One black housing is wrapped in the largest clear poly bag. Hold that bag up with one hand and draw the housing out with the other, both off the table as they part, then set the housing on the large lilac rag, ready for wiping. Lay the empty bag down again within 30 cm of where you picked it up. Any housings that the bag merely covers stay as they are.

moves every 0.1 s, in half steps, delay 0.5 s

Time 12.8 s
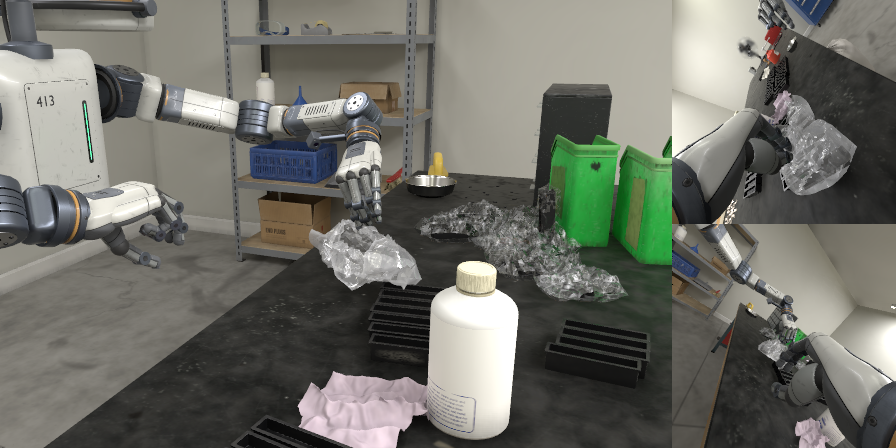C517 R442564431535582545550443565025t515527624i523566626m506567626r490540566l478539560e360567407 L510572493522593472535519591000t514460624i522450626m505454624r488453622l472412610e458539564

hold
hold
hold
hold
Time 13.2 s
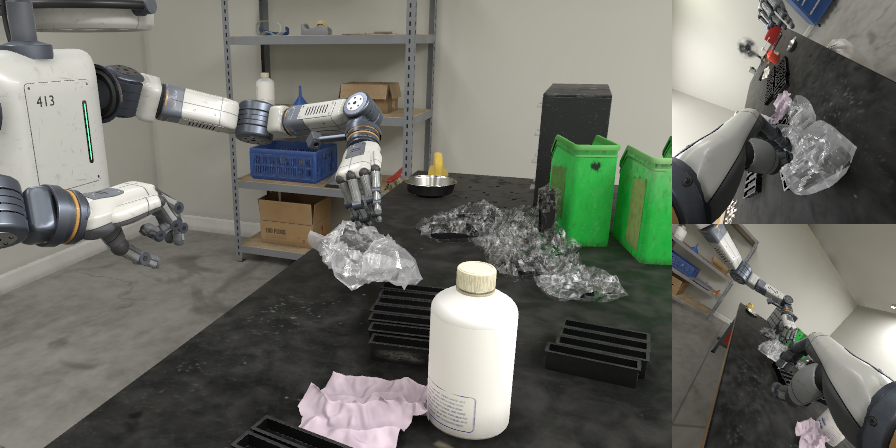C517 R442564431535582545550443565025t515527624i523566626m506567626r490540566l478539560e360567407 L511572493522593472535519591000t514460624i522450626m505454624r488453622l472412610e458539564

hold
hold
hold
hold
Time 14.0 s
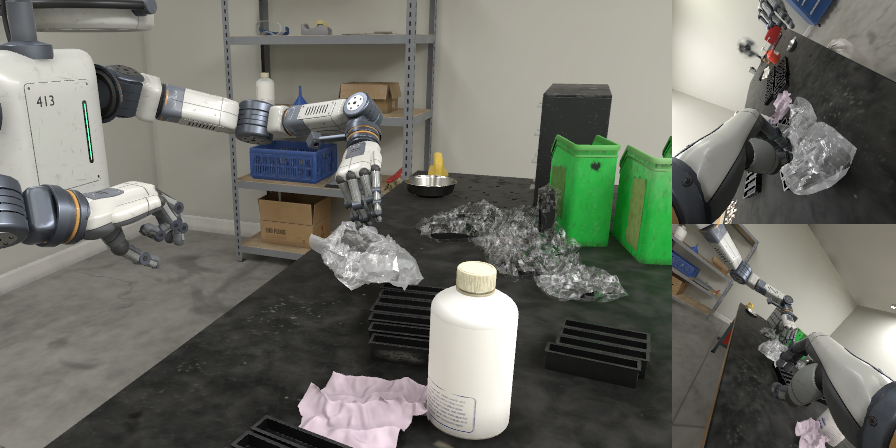C517 R442564431535582545550443565025t515527624i523566626m506567626r490540566l478539560e360567407 L511572493522593472535519591000t514460624i522450626m505454624r488453622l472412610e458539564

hold
hold
hold
hold
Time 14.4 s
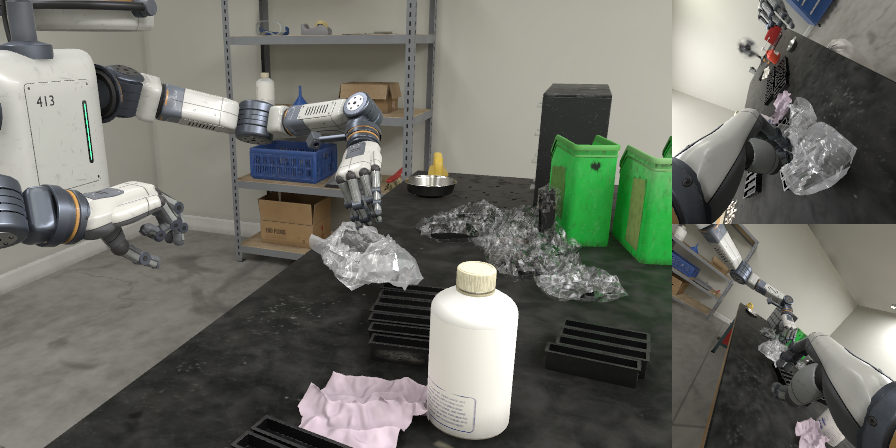C517 R442564431535582545550443565025t515527624i523566626m506567626r490540566l478539560e360567407 L511572493522593472535519591000t514460624i522450626m505454624r488453622l472412610e458539564

hold
hold
hold
hold
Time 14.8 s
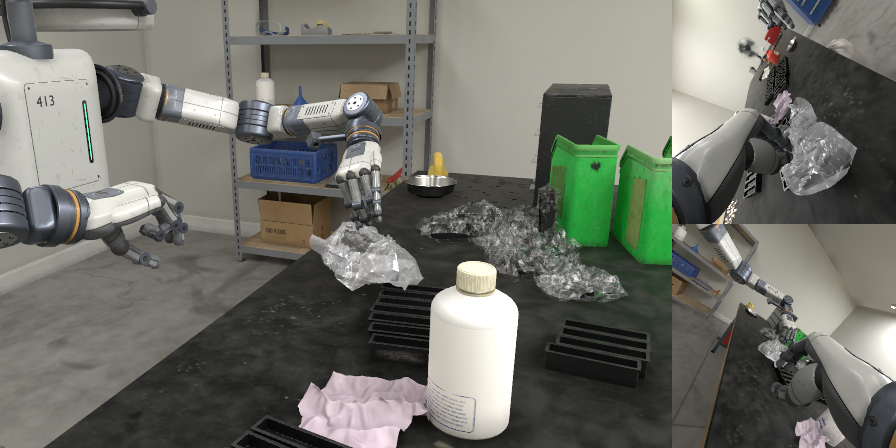C517 R442564431535582545550443565025t515527624i523566626m506567626r490540566l478539560e360567407 L511572493522593472535519591000t514460624i522450626m505454624r488453622l472412610e458539564

hold
hold
hold
hold
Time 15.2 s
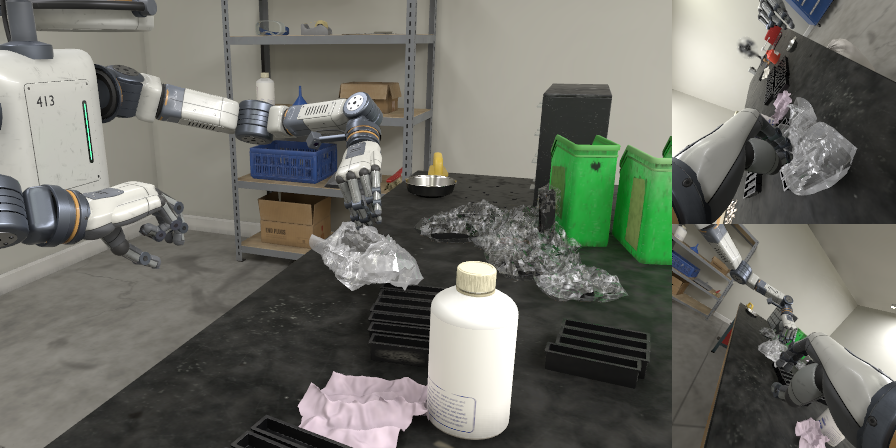C517 R442564431535582545550443565025t515527624i523566626m506567626r490540566l478539560e360567407 L511572493522593472535519591000t514460624i522450626m505454624r488453622l472412610e458539564

hold
hold
hold
hold
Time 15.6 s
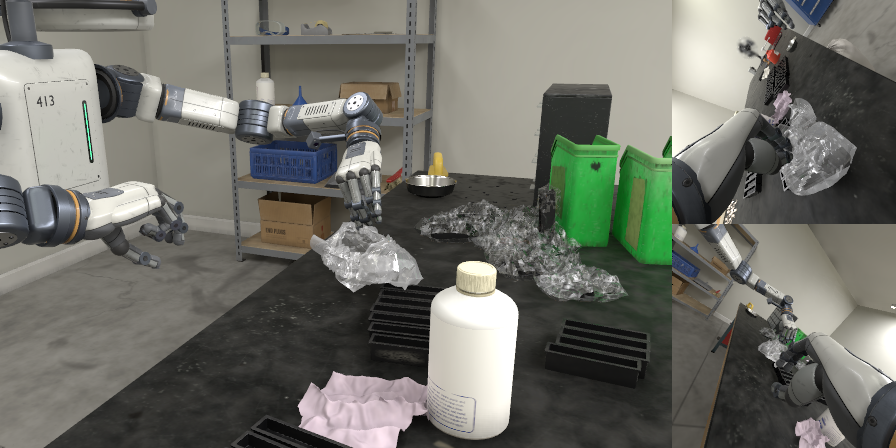C517 R442564431535582545550443565025t515527624i523566626m506567626r490540566l478539560e360567407 L511572493522593472535519591000t514460624i522450626m505454624r488453622l472412610e458539564

hold
hold
hold
hold
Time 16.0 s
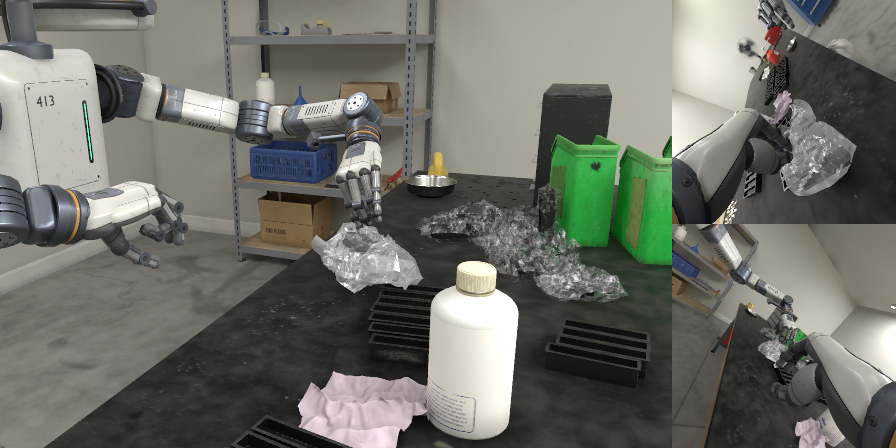C517 R442564431535582545550443565025t515527624i523566626m506567626r490540566l478539560e360567407 L511572493522593472535519591000t514460624i522450626m505454624r488453622l472412610e458539564

hold
hold
hold
hold
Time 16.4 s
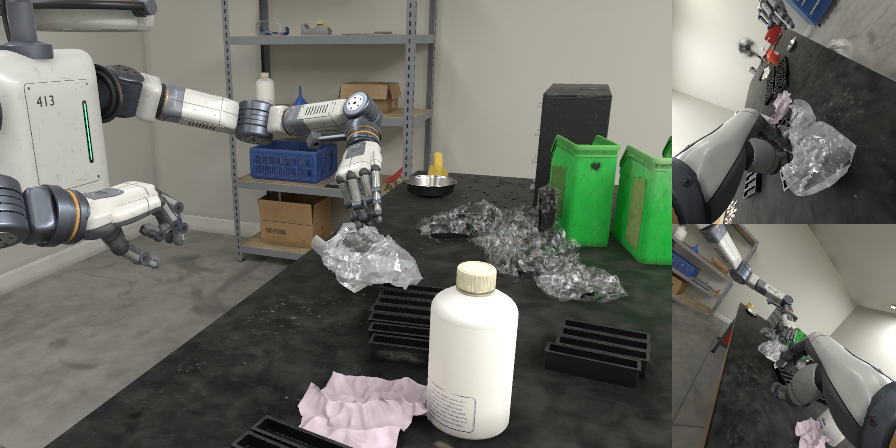C517 R442564431535582545550443565025t515527624i523566626m506567626r490540566l478539560e360567407 L511572493522593472535519591000t514460624i522450626m505454624r488453622l472412610e458539564

hold
hold
hold
hold
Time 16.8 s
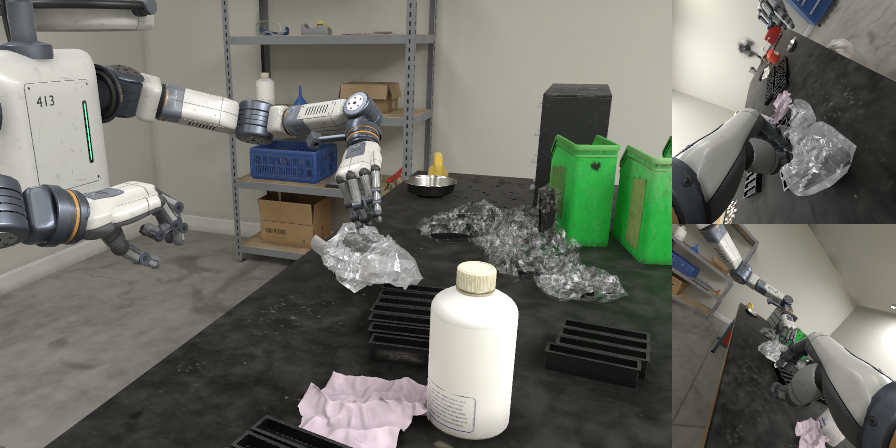C517 R442564431535582545550443565025t515527624i523566626m506567626r490540566l478539560e360567407 L511572493522593472535519591000t514460624i522450626m505454624r488453622l472412610e458539564

hold
hold
hold
hold
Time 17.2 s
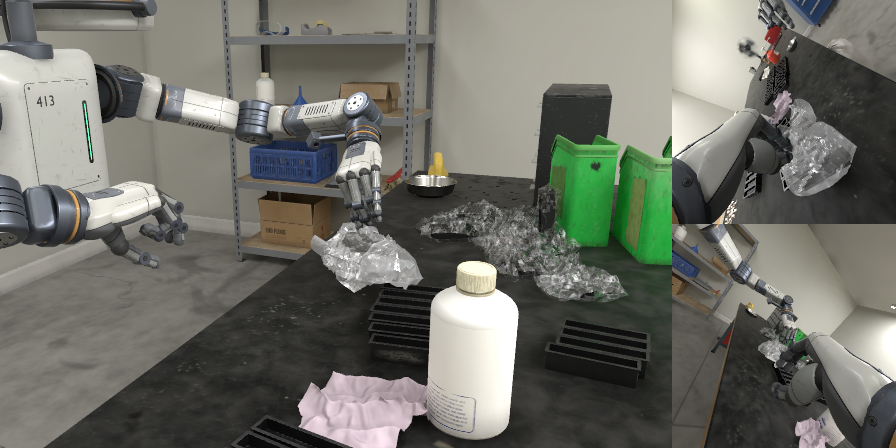C517 R442564431535582545550443565025t515527624i523566626m506567626r490540566l478539560e360567407 L511572493522593472535519591000t514460624i522450626m505454624r488453622l472412610e458539564

hold
hold
hold
hold
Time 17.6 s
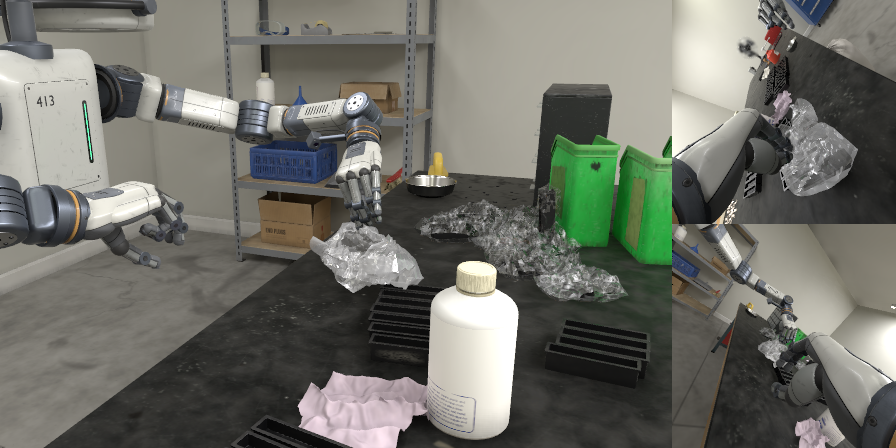C517 R442564431535582545550443565025t515527624i523566626m506567626r490540566l478539560e360567407 L511572493522593472535519591000t514460624i522450626m505454624r488453622l472412610e458539564

hold
hold
hold
hold
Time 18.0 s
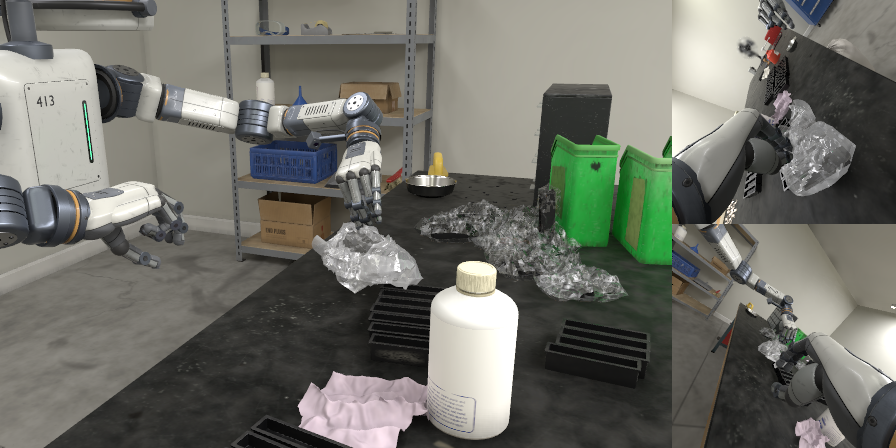C517 R442564431535582545550443565025t515527624i523566626m506567626r490540566l478539560e360567407 L511572493522593472535519591000t514460624i522450626m505454624r488453622l472412610e458539564

hold
hold
hold
hold
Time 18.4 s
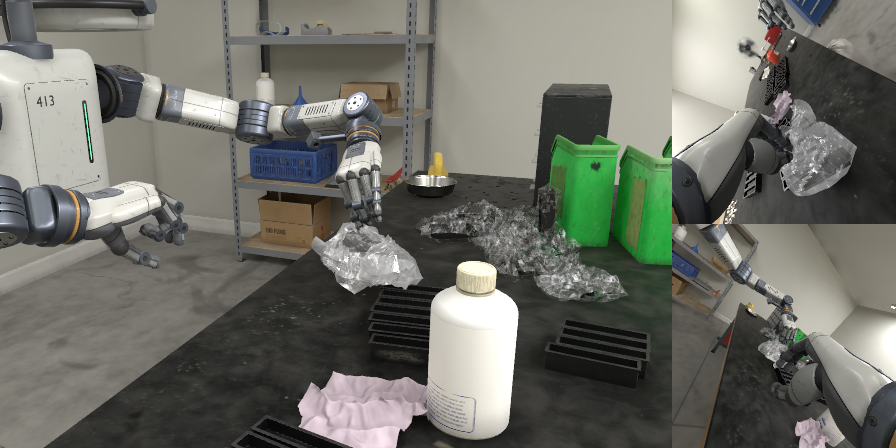C517 R442564431535582545550443565025t515527624i523566626m506567626r490540566l478539560e360567407 L511572493522593472535519591000t514459624i522450626m505454624r488453622l472412610e458539564

hold
hold
hold
hold
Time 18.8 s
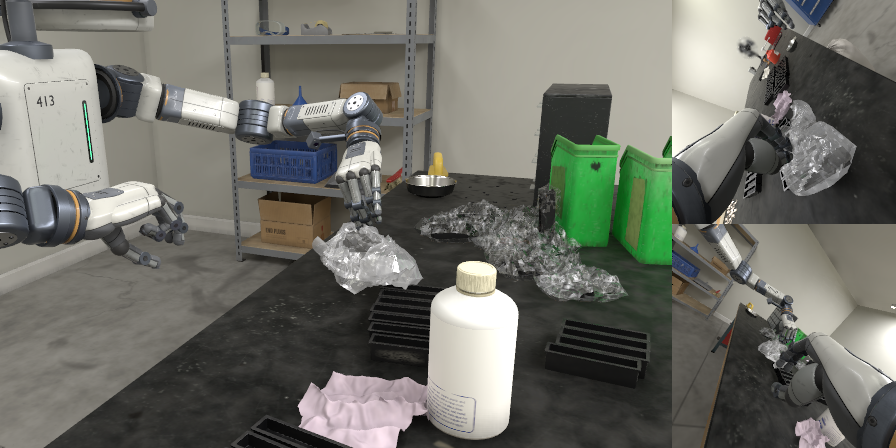C517 R442564431535582545550443565025t515527624i523566626m506567626r490540566l478539560e360567407 L511572493522593472535519591000t514459624i522450626m505454624r488453622l472412610e458539564

hold
L488500498497504500500
L474502497493508502500
L457506495489512504500
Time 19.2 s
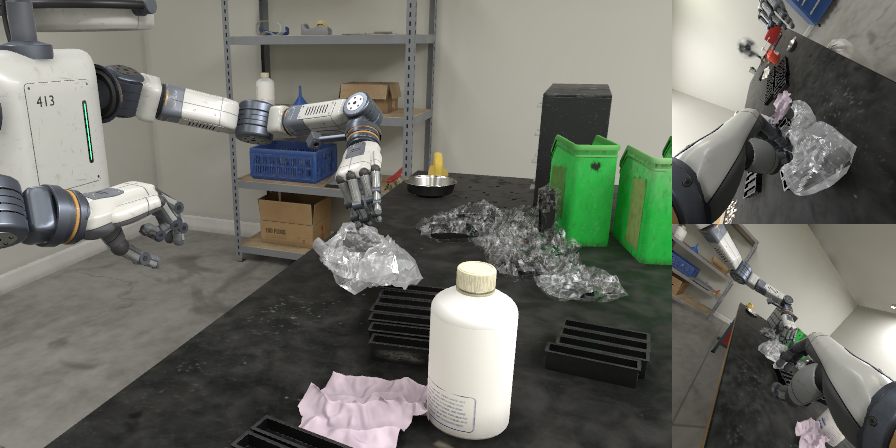C517 R442564431535582545550443565025t515527624i523566626m506567626r490540566l478539560e360567407 L511572493522593472535519591000t514459624i522450626m505454624r488453622l472412610e458539564

L444508495486516504500
L437510491486520504500e481516529
L438510487486520504500
L441512479486518504500
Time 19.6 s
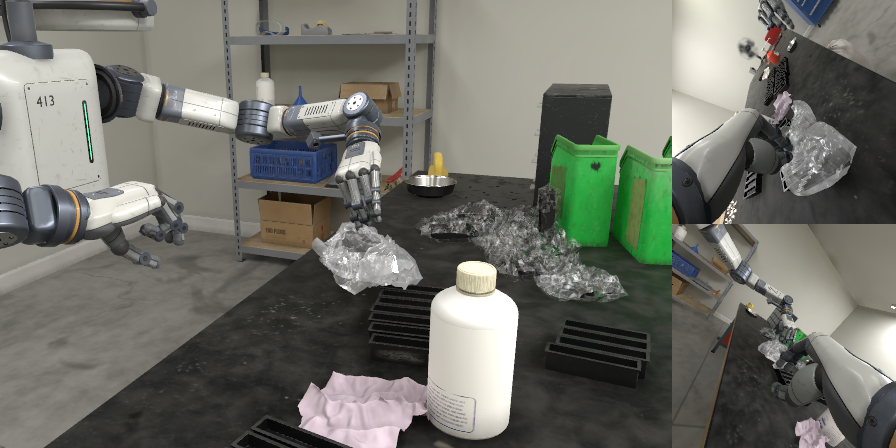C517 R442564431535582545550443565025t515527624i523566626m506567626r490540566l478539560e360567407 L510572492522593471536520591000t514459624i522450626m505454624r488453622l472412610e457540564

L446516471485516506500
L453520466488516505500
L458522462488516505500
L466522466490512505500
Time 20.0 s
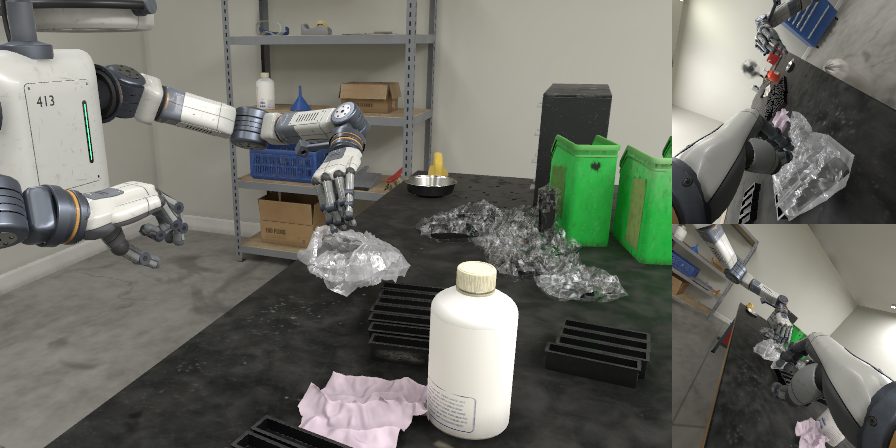C517 R442564431535582545550443565025t515527624i523566626m506567626r490540566l478539560e360567407 L498574491516590460546529584000t513459624i522450626m505454624r488453622l472412610e454543570

L475524474493508502500
L483524483496504502500
L491524489
L495520493
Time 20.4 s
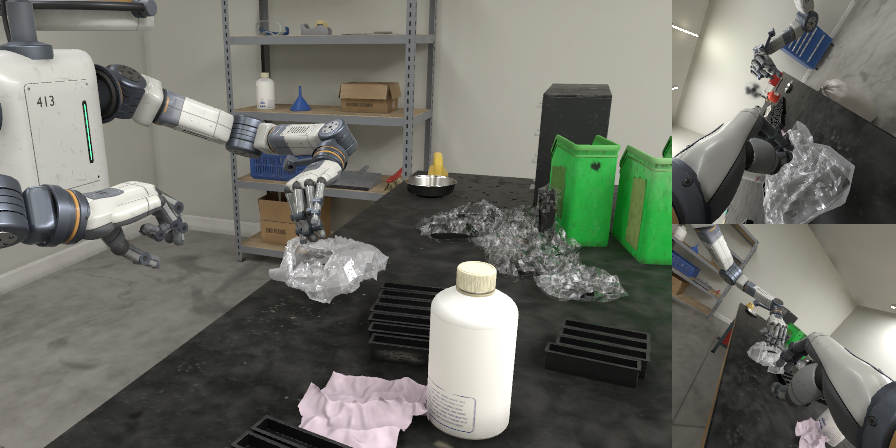C517 R442564431535582545550443565025t515527624i523566626m506567626r490540566l478539560e360567407 L486577484507586449555539574000t513459624i522450626m505454624r488453622l472412610e452549570

L497512497
L498506499
hold
hold
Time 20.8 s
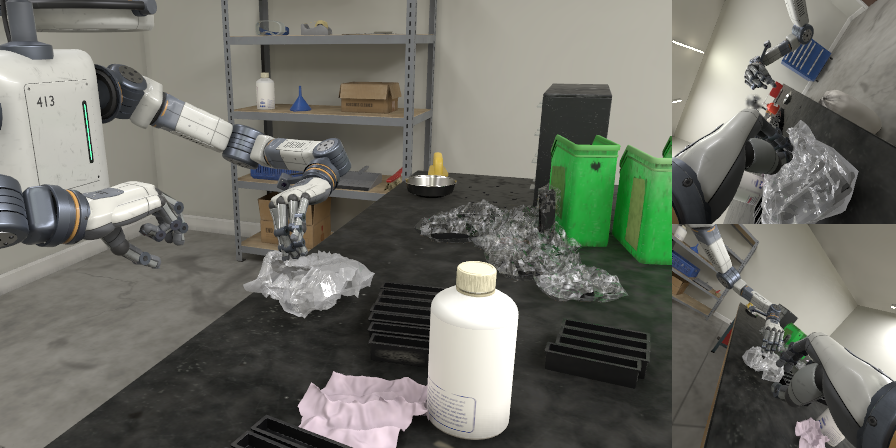C517 R442564431535582545550443565025t515527624i523566626m506567626r490540566l478539560e360567407 L480582478502583444559544568000t513459624i522450626m505454625r488453622l472412610e451553567

hold
hold
hold
hold
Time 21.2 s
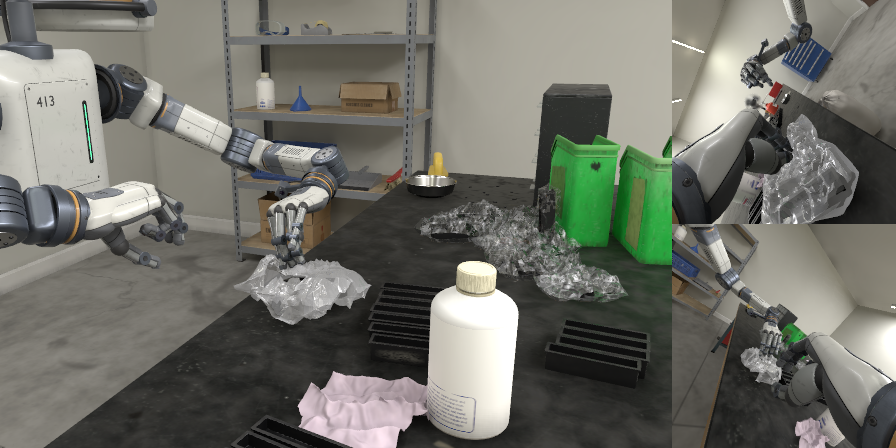C517 R442564431535582545550443565025t515527624i523566626m506567626r490540566l478539560e360567407 L479585477502583444558544568000t513459624i522450626m505454625r488453622l472412610e450555566

hold
hold
hold
hold
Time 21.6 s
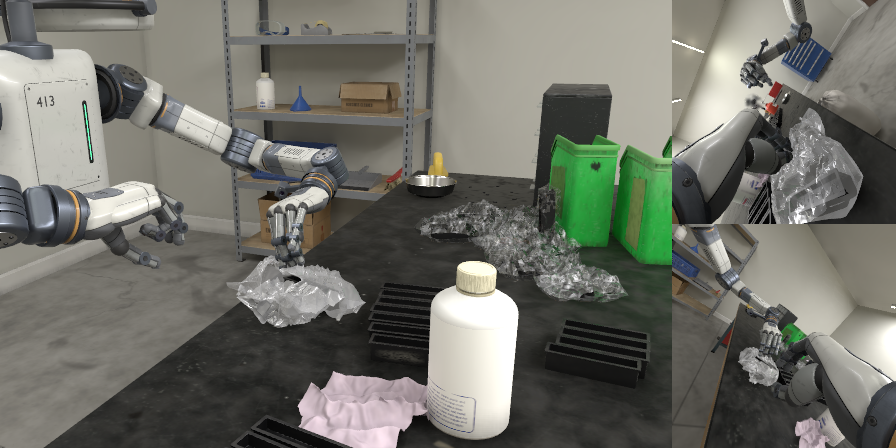C517 R442564431535582545550443565025t515527624i523566626m506567626r490540566l478539560e360567407 L479585477502583444558544568000t513459624i522450626m505454625r488453622l472412610e450555566

hold
hold
hold
hold
